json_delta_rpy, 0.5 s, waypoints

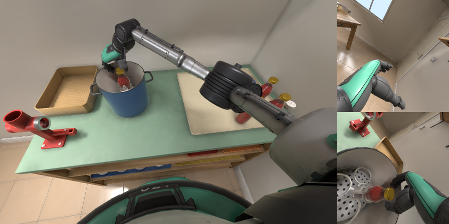R 624 119 179, 37 -8 -93, 19 98 -1, 47, tips 15 16 124, 23 78 126, 6 78 126, -10 41 66, -22 39 59. L 277 613 256, 83 46 -33, 48 -87 -1, 96, tips 15 12 123, 21 -106 124, 4 -106 125, -13 -107 122, -28 -104 102. Base. Camera 105 -13 542, 56 -11 -82, -18 -98 1

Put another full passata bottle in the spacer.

{"right": {"position": {"x": -11.2, "y": -24.8, "z": 71.8}, "grip": 0.63, "thumb": {"thumb_x": 0.1, "thumb_y": -6.9, "thumb_z": 0.0}, "index": {"index_x": 0.0, "index_y": 6.5, "index_z": 0.0}, "middle": {"middle_x": 0.0, "middle_y": 6.4, "middle_z": -0.1}, "ring": {"ring_x": 0.0, "ring_y": 0.0, "ring_z": 0.2}, "little": {"little_x": 0.2, "little_y": 0.0, "little_z": 0.0}}, "left": {"position": {"x": 0.3, "y": -0.4, "z": -0.1}}, "base": {"forward": 0.1, "left": 0.1, "turn_left": 0.0}}
